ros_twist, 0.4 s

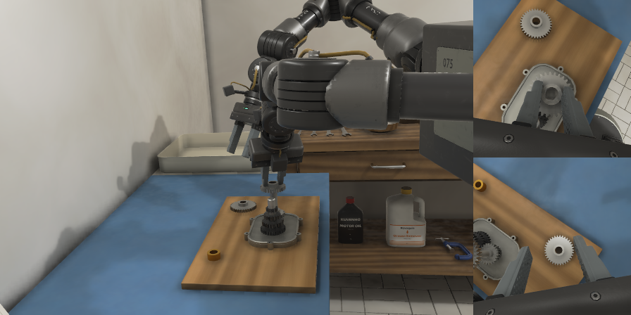R 498 -413 173, 42 27 -87, 53 -85 0, 54. L 435 -265 139, 4 -52 -85, -100 -7 0, 25. Camera 572 786 511, -5 -96 -28, -99 8 -8

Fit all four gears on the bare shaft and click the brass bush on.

right_twist: {linear: {x: 0.000, y: 0.000, z: 0.000}, angular: {x: 0.00, y: 0.00, z: 0.00}}
right_gripper: {position: 0.054}
left_twist: {linear: {x: 0.000, y: 0.001, z: -0.006}, angular: {x: 0.00, y: 0.00, z: 0.00}}
left_gripper: {position: 0.000}
